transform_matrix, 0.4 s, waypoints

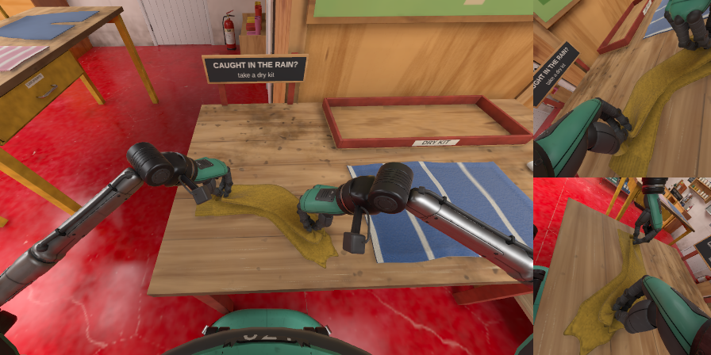R 339 -110 857, -5 -8 -100, 53 84 -10, 0, tips 14 41 123, 23 50 125, 6 52 124, -10 43 56, -22 42 51. L 432 123 860, 0 0 -100, -79 61 0, 0, tips 16 -48 121, 27 -54 125, 5 -52 123, -10 -43 56, -22 -42 51. Base. Head 0 46. Camera 123 0 1316, 62 0 -78, 0 -100 0
right matrix: -0.847 0.530 -0.048 0.339 0.532 0.842 -0.085 -0.110 -0.005 -0.097 -0.995 0.857; gripper: 0.000; thumb: 0.014 0.041 0.123; index: 0.023 0.050 0.125; middle: 0.006 0.052 0.124; ring: -0.010 0.043 0.056; little: -0.022 0.042 0.051
left matrix: -0.612 -0.791 -0.004 0.432 -0.791 0.612 -0.001 0.123 0.003 0.002 -1.000 0.860; gripper: 0.000; thumb: 0.016 -0.048 0.121; index: 0.027 -0.054 0.125; middle: 0.005 -0.052 0.123; ring: -0.010 -0.043 0.056; little: -0.022 -0.042 0.051
base: 0.000 0.000 0.000
head: 0.001 0.800

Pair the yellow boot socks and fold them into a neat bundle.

right matrix: -0.847 0.530 -0.048 0.328 0.532 0.842 -0.085 -0.104 -0.005 -0.097 -0.995 0.844; thumb: 0.021 0.079 0.100; index: 0.018 0.031 0.115; middle: 0.004 0.034 0.113; little: -0.021 0.041 0.052
left matrix: -0.613 -0.790 -0.006 0.419 -0.790 0.613 -0.001 0.129 0.004 0.004 -1.000 0.847; thumb: 0.020 -0.078 0.102; index: 0.019 -0.035 0.116; middle: 0.005 -0.037 0.114; little: -0.022 -0.042 0.052
head: 0.018 0.795
